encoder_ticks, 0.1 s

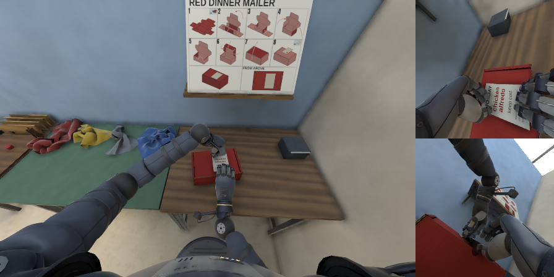R joints -20 4 -35 102 53 43 -68, 437 -55 979, 91 -8 -40, 40 4 91, 14, tips 16 32 125, 21 61 126, 4 60 125, -12 61 121, -27 63 109. L joints 43 12 -55 91 37 -75 11, 527 -38 971, -7 6 -100, -70 71 9, 14, tips 15 -32 125, 21 -60 125, 4 -61 125, -13 -62 122, -28 -65 109. Torso joints 836. Base. Head 1 49. Camera 129 1 1544, 66 1 -75, 1 -100 0
1816,2098,1647,3209,2655,2539,1277,14,16,32,125,21,61,126,4,60,125,-12,61,121,-27,63,109,2539,2189,1417,3081,2465,1199,2178,14,15,-32,125,21,-60,125,4,-61,125,-13,-62,122,-28,-65,109,836,0,0,2048,2056,2602

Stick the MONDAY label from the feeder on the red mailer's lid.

1778,2116,1636,3232,2640,2559,1285,12,15,33,124,20,62,125,4,60,125,-12,61,122,-27,63,109,2537,2189,1415,3072,2463,1201,2176,20,15,-32,124,21,-70,127,4,-62,126,-13,-62,122,-28,-65,109,835,0,0,2048,2054,2602
